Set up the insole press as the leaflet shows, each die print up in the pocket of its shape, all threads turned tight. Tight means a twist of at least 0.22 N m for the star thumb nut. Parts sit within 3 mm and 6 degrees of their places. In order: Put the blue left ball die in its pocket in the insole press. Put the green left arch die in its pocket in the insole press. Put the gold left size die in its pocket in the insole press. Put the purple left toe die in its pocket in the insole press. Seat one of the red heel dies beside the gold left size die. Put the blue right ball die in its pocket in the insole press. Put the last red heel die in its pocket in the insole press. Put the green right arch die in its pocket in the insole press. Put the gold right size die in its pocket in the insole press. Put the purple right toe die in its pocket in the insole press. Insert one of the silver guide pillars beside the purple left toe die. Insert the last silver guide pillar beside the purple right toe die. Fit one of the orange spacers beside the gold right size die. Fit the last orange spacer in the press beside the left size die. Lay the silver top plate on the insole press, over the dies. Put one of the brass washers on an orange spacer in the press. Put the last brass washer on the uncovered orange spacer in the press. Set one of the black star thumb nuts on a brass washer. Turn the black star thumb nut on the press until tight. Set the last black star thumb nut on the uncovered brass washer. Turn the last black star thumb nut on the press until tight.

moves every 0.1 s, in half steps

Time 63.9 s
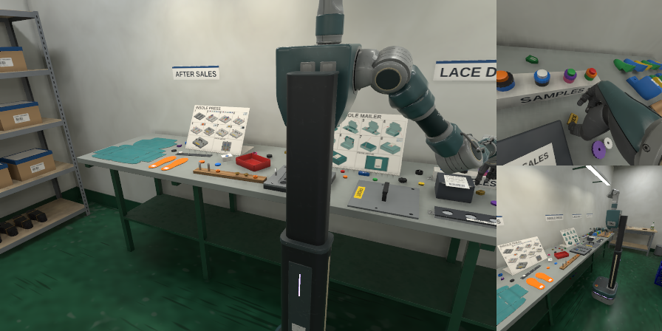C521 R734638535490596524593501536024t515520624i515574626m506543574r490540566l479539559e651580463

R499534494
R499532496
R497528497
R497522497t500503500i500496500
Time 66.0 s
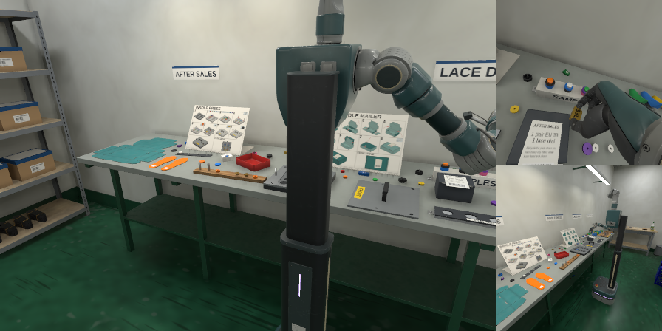C521 R717612535481597517565500576012t515528624i515565625m507544564r491541557l479541552e656574450

R365494517500438500500m500501498r499501499l500501499
R360502521500444502500
R360506522502448502500
R362506523502452502500t501516496r500501499
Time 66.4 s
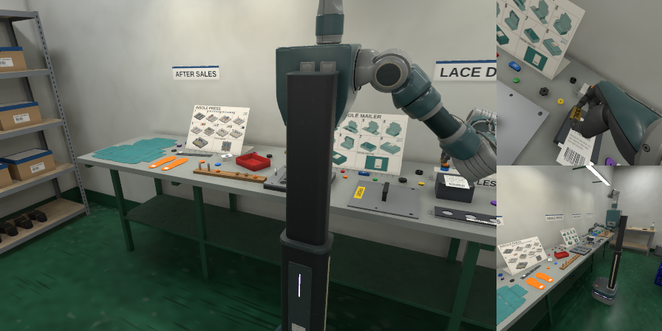C521 R689612540476597508532500595013t515528624i515565625m507545563r490542557l478542551e652577444

R360506522500454502500
R359506524500456502500
R361506525502458502500
R364506523502460502500
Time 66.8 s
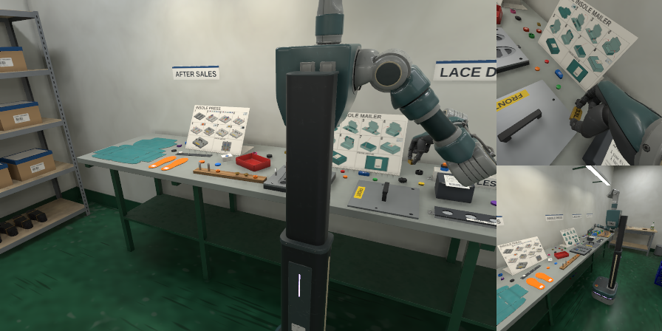C521 R661614545474597500501500600013t515528624i515565625m507545563r490542556l478542551e649580445

R364504523500460502500
R361502525500460500500
R363502525500460500500
R364500523500462502500
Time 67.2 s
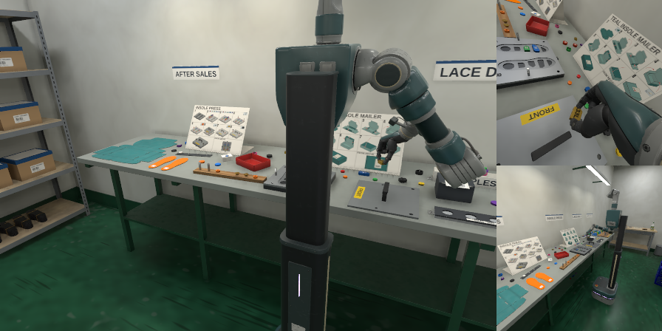C521 R632615550475597493472500596013t515528624i515565625m507545563r490542556l478542551e646584451

R364498523500462502500
R363496525502462500500
R365496528502462500500
R365498528500464500500e459522575
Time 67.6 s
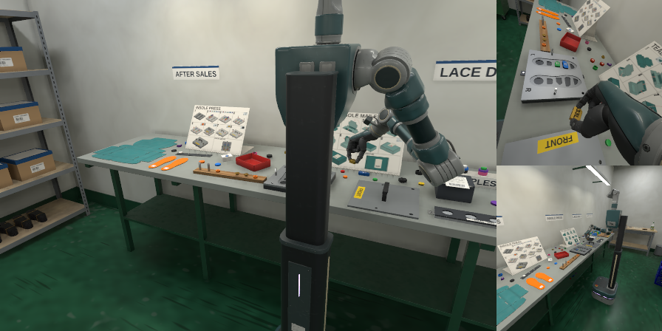C521 R604614556478597487447499585013t515528624i515565625m507545563r490542556l478542551e640589464

R366500530500464500500e452520580
R368506534500466500500e445516582
R369512539500468502500
R370518541500470502500e447502583
